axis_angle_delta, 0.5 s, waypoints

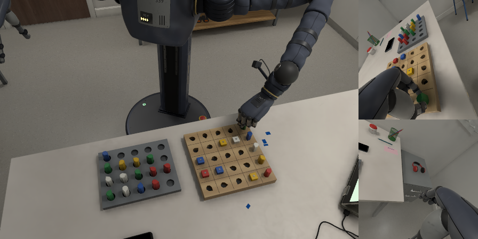R 475 -294 1062, 0 0 -100, 100 0 0, 96, tips 15 -12 123, 21 106 124, 4 106 125, -13 107 122, -28 104 102. L 325 404 791, 2 -1 -100, -77 63 -2, 5, tips 15 -32 124, 16 -59 125, 7 -45 62, -10 -43 56, -22 -42 51. Camera 944 346 1526, -60 -18 -78, -30 96 1

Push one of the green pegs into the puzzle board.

right position: 0.0 0.0 0.0
left position: 0.1 0.0 1.4; rotation: 0.33 0.78 0.53 1.0; gripper: 1.2; thumb: 0.1 0.5 0.0; index: 0.0 -0.5 0.0; middle: 0.0 0.0 0.0; ring: 0.0 0.0 0.0; little: 0.0 0.0 0.0
